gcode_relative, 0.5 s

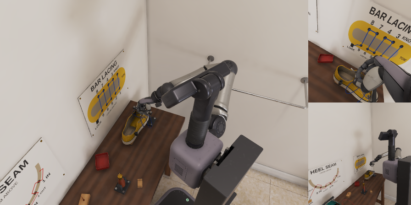R 404 -50 228, -8 41 -91, 95 31 5, 0, tips 15 33 91, 16 44 92, 5 37 53, -8 36 48. Base. Camera -161 426 1098, 48 -49 -73, -71 -71 0

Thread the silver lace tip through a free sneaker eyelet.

G91 G1 X38.3 Y1.1 Z141.5 A18.3 B3.3 C-15.1 S0.0
